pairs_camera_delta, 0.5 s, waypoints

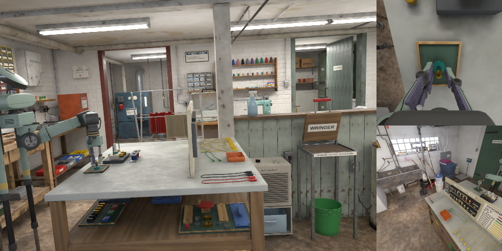R -534 207 1708, 6 99 13, 100 -5 -4, 27. Base. Camera 1316, -6 -99 -13

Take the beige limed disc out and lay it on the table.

position x=-5 y=-88 z=-7 grip=+17
